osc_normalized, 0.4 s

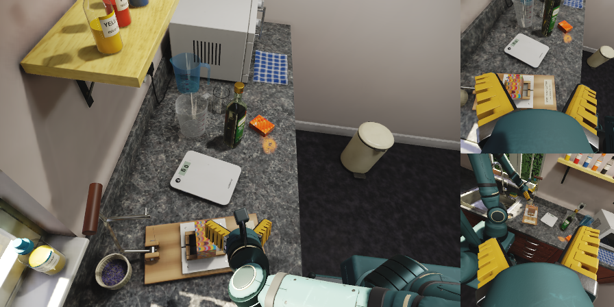R 347 -85 1442, -21 93 -31, 87 32 38, 87. L 158 532 1177, 78 16 -60, 17 -99 -4, 87. Camera -76 570 1773, 59 0 -81, 10 -99 7

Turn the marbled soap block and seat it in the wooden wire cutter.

[0.000, 0.000, 0.000, 0.000, 0.000, 0.000, -1.00, -0.015, 0.239, -0.373, -0.061, 0.081, 0.070, -1.00]
